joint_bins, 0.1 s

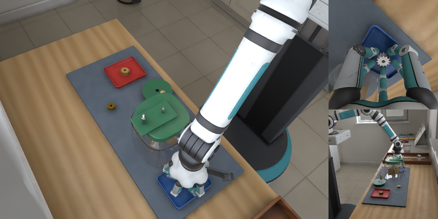R joints -12 69 77 0 34 30, 648 128 33, 0 0 -100, 95 -31 0, 43, tips 0 -30 146, 28 -9 147, 17 24 147, -17 24 147, -28 -9 146. Torso joints 826. Base. Camera 874 262 766, -37 -42 -83, -80 60 6

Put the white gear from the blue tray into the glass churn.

128 128 128 128 128 128 63 128 130 128 125 129 128 127 126 128 130 126 128 131 129 128 128 128 128 128
